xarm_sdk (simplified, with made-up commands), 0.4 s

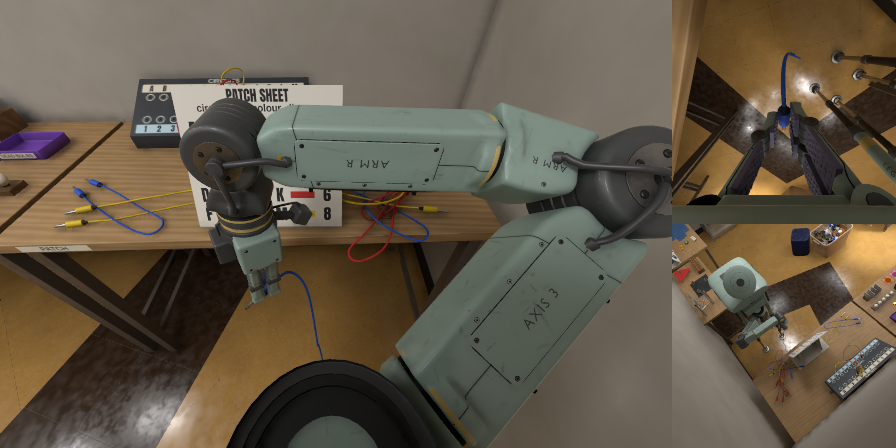R 455 109 907, -4 7 -100, -87 -50 0, 15. Base. Head -2 47. Camera 236 -3 1281, 68 -2 -73, -3 -100 0
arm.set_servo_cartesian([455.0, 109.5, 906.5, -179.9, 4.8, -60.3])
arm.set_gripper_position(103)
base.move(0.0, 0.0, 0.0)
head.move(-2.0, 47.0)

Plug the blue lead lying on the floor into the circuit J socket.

arm.set_servo_cartesian([455.1, 109.4, 929.3, -179.9, 4.7, -60.3])
arm.set_gripper_position(0)
base.move(0.1, 0.0, 0.0)
